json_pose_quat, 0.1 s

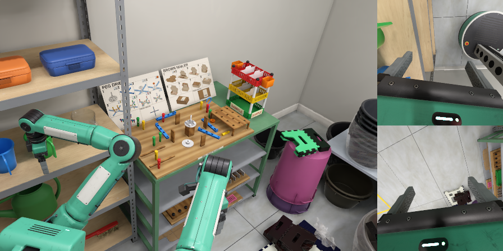R 542 12 383, 0 0 -100, 0 100 0, 110. L 77 569 276, 0 0 -100, 0 -100 0, 110. Base. Camera 191 -462 1166, 38 71 -60, 91 -42 7
{"right": {"position": [0.542, 0.012, 0.383], "rotation": [0.001, 0.000, -1.000, 0.001], "gripper": 0.110}, "left": {"position": [0.077, 0.569, 0.276], "rotation": [0.001, 1.000, 0.000, -0.001], "gripper": 0.110}, "base": [0.000, 0.000, 0.000]}

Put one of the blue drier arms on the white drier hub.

{"right": {"position": [0.542, 0.011, 0.383], "rotation": [0.001, 0.000, -1.000, 0.000]}, "left": {"position": [0.078, 0.568, 0.276], "rotation": [0.000, 1.000, 0.000, -0.001]}, "base": [0.009, -0.006, 0.020]}
